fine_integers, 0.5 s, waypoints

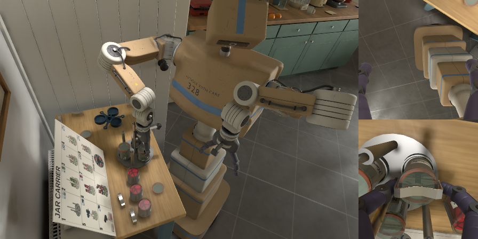R 327 -150 80, 0 0 -100, 43 90 0, 53, tips 0 -35 145, 0 34 145. L 295 197 273, 0 0 -100, 0 -100 0, 126, tips 0 75 146, 0 -74 147. Base. Camera 817 322 955, -61 -37 -70, -60 79 10
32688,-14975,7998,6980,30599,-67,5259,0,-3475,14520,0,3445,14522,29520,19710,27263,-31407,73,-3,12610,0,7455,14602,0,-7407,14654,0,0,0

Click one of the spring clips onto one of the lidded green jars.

32622,-15129,8928,6998,30617,-106,3793,0,-75,13360,0,-1322,12510,29542,19664,27290,-31390,83,-13,12610,0,7457,14601,0,-7408,14653,5,6,5
